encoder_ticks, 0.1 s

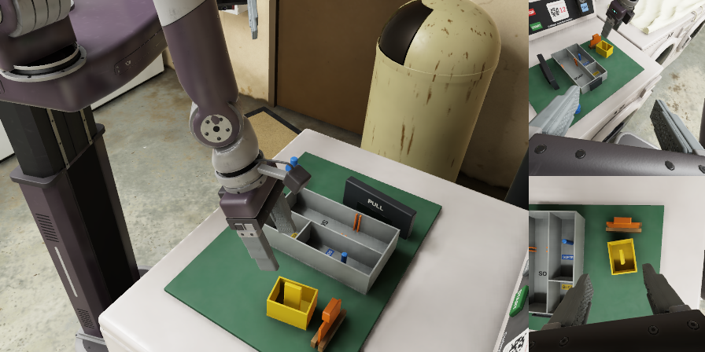R joints 17 32 36 99 143 9 27, 468 -290 154, 36 -1 -93, -10 -99 -3, 66. L joints 15 -7 45 141 97 55 -1, 275 60 315, 32 -75 -58, -93 -37 -4, 94. Torso joints 939. Camera 578 -749 680, -21 74 -64, 96 27 0
2241,2409,2452,3179,3671,2154,2359,66,2222,1972,2557,3650,3152,2670,2032,94,939

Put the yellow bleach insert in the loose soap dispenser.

2223,2460,2404,3159,3666,2116,2402,66,2223,1971,2557,3652,3151,2670,2031,94,939
